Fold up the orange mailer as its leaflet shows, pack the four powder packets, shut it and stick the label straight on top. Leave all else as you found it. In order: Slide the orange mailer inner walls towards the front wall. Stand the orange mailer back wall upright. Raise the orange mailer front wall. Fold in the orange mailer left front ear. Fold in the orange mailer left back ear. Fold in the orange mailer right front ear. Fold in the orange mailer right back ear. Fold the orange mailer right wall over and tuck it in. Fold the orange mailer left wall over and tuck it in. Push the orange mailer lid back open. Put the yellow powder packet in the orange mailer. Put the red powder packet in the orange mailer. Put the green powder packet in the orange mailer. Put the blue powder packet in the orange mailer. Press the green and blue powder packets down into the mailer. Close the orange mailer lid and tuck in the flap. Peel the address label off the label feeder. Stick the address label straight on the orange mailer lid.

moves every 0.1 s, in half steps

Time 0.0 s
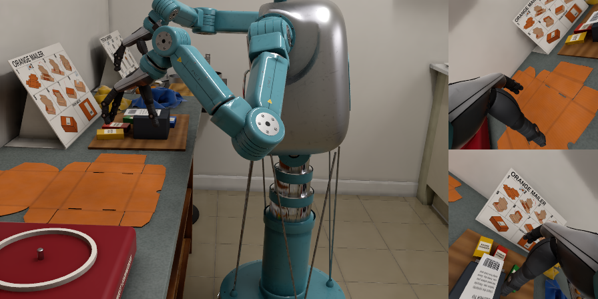C520 R428574643500600500402500521096t515488623i521606624m504606625e482540704 L447585534500600500598500479096t515512623i521394624m504394625e521581503

hold
Lt507496501i500497499m500499500
Lt537473501i501491496m500491499
Lt558443487i503475486m500478495
Lt552417467i505469479m500461482
Lt513410453i505469475m500464479
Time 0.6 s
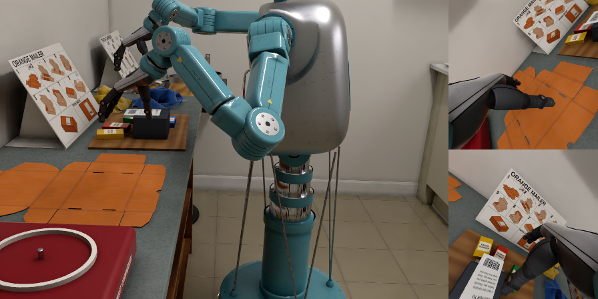C520 R428574643500600500402500521096t515488623i521606624m504606625e482540704 L447585534500600500598500479076t573464614i524373613m504372620e521581503

Lt487435462i503482483m500480487
Li501494493m500490491
Li500499498
Lt491495498m500496496
Rt507504501i500503499m500501500
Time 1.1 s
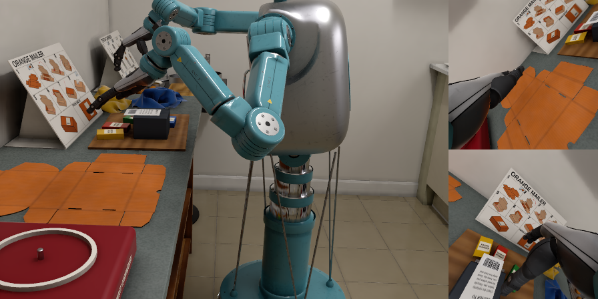C520 R428574643500600500402500521096t515488623i521606624m504606625e482540704 L447585534500600500598500479031t559399576i527357597m504347603e521581503

Rt537527501i501509496m500509499 Lt496498500
Rt558557487i503525486m500522495 Lt499499499
Rt552583467i505531479m500539482
Rt513590452i505531475m500536479
Rt487565462
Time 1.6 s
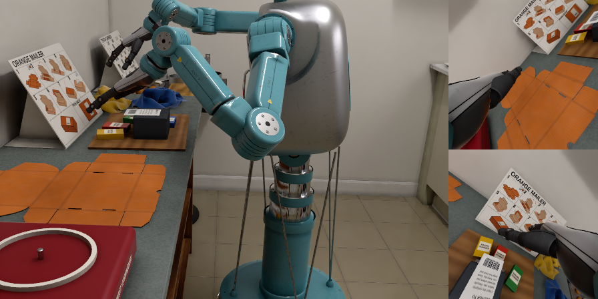C520 R428574643500600500402500522058t580567596i526637605m504643611e482540704 L447585534500600500598500479030t555396575i527357597m504346602e521581503

Ri501506493m500510491
Rt487513492i500501498
Rt492506497
B499503501
B495509503
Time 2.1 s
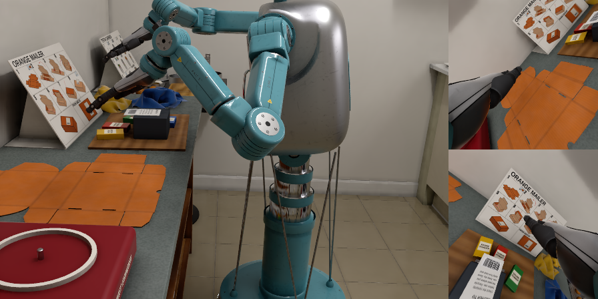C520 R428574643500600500402500521030t557603574i527643597m504653603e482540703 L447585534500600500598500479030t556396574i527357597m504346602e521581502

B491518507
B486528510
Rt501500500 B482536513
B478543516
B475549518
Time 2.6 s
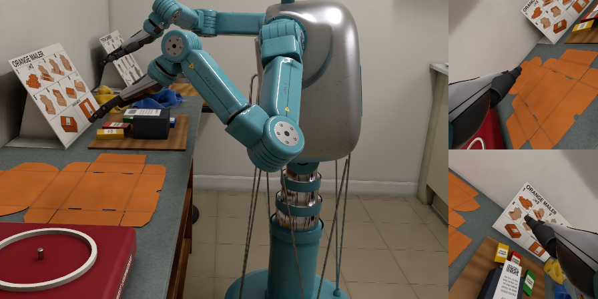C520 R432574620500600500401500517029t557604574i527643597m504653603e484540683 L455585512500600500599500483030t556396574i527357597m504346602e530581483

Rt497501500 B472553519
Rt496501500 B470556520
B469559522
Rt500500501 B469559522
B470558521
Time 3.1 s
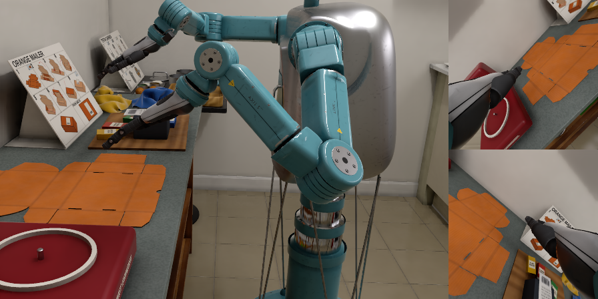C520 R443574576500600500400500509029t554604574i527643597m504653603e489540642 L474585469500600500600500491030t556396574i527357597m504346602e551581448

Rt503499500 B471556520
Rt501500500 B473552519
B476546518
B479540515
Rt501500500 B483533512
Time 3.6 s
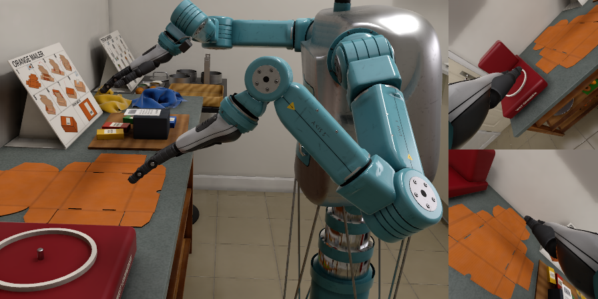C520 R455574538500600500400500502029t556604575i527643597m504653603e496540608 L494585434500600501600500498030t556396574i527357597m504346602e572581418

B487525509
B492517506
Rt497501500 B496508503
hold
hold
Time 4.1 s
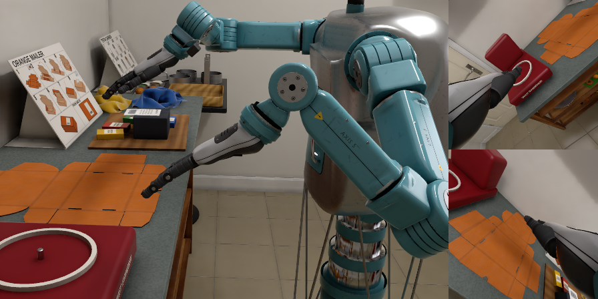C520 R459574527500600500400500500029t556604574i527643597m504653603e499540598 L500585424500600500600500500030t556396574i527357597m504346602e578581409

Rt501500500
Rt501500500
hold
Rt501500500
hold
hold
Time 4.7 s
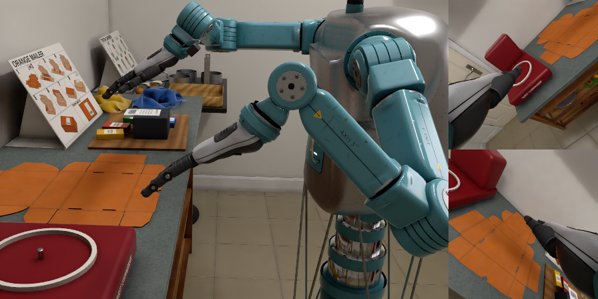C520 R459574527500600500400500500030t557603574i527643597m504653603e498540598 L500585424500600500600500500030t556396574i527357597m504346602e578581410

R488518527500498494500t497501500 L466514525500502494500
R474538556501498488500 L434526549499502488500
R465548569501498486500 L418532561499502486500e419446470
R465546567501496486500t501500500 L418534559499502486500e409462489
R469544567499496486500 L420534556501502488500e399492516
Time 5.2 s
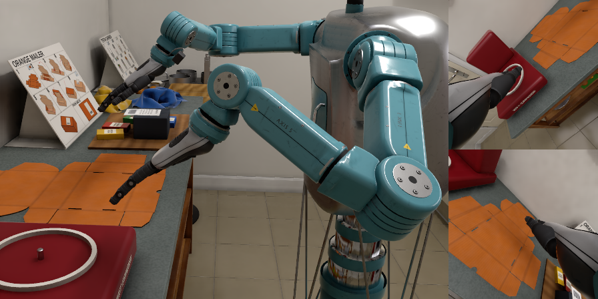C520 R452584542511599501401511498029t555604574i527643597m504653603e500545607 L483592437512599499599488498030t556396574i527357597m504346602e562571405

R467546567499498486500 L418532559501502488500e395518538
R467548569501498486500t501500500 L417534563501504488500e394530556
R467546567501496486500 L417532563499504488500
R467544567501496486500 L418532561499504488500
R465544567501498486500t497501500 L416532561499504488500
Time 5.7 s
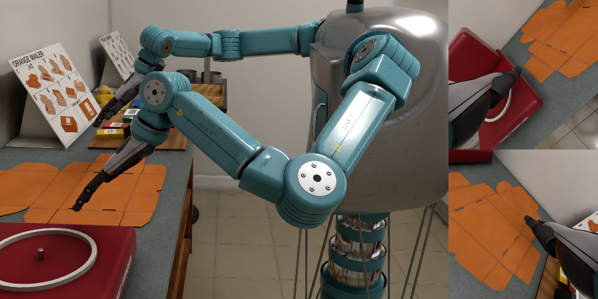C520 R444596560524597502403524495030t557603574i527643597m504653603e503549615 L462601452525597499597475495030t556396574i527357597m504346602e535576419

R465546565501498486500 L414534561499502488500
R465546567501498488500 L414534561499502488500
R465546567501496488500t501500500 L416534561499504488500
R465546565501496486500 L416532561499504488500
R466540557499498488500 L424530554499502490500
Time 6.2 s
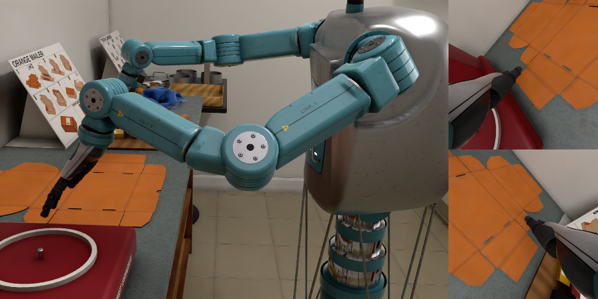C520 R435608577537593503407537492029t556604574i527643597m504653603e503553614 L440609468537593498593463493030t556396574i527357597m504346602e513572442

R472536550501498490500t501500500 L433526547499502492500
R477530542501498492500 L447522540500502494500
R488516523 L470512524
Rt497501500
R500498500t496501500
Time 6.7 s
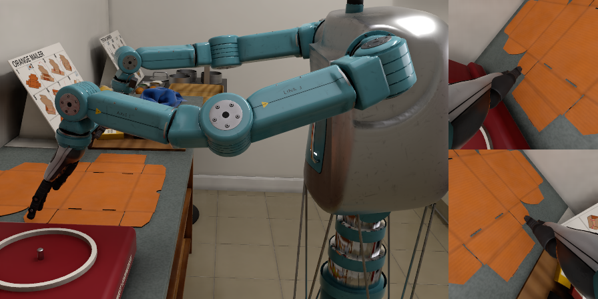C520 R431613584541591504409542492029t556604574i527643597m504653603e501553607 L432613474541591497591459493030t556396574i527357597m504346602e504563457

Rt497501500
R498508502t502499500 L498506502
R498524504500500502500t502499500 L498524502500502502500
R500540504500500504500 L498540504
R500546504500500504500 L498546504500500504500
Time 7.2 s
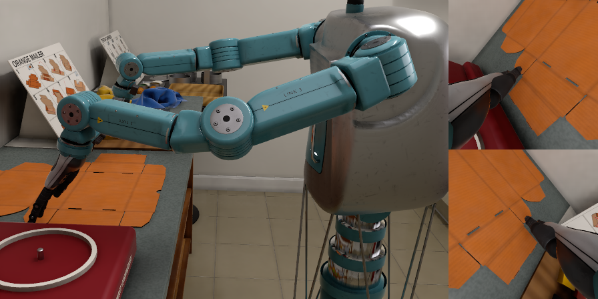C520 R431619585540592504409540492029t555604574i527643597m504653603e502555607 L431618475540592497591460492030t556396574i527357597m504346602e504565458

R502540504498500504500 L500540504
R510526503 L508526501
R518510503500500498500 L516510503500500498500
R524506500502502494500e506498522 L522506500500500494500m501501501
R524504500m501498502 L524504500
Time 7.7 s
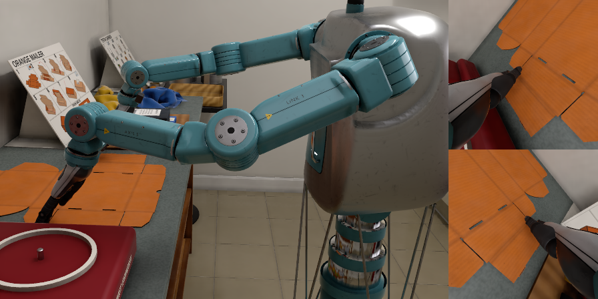C520 R434623585539592504408539492031t555604574i527643597m504656599e504558612 L434623475539592497592461492031t556396574i527357597m504344598e507570456

R528502502m501497504 L530504500m501503504
R536502501 L536504499500500496500m501504505
R542502501 L542504501m501505506
R548504502m500495506 L548504500
R558504501 L558504499m501505506
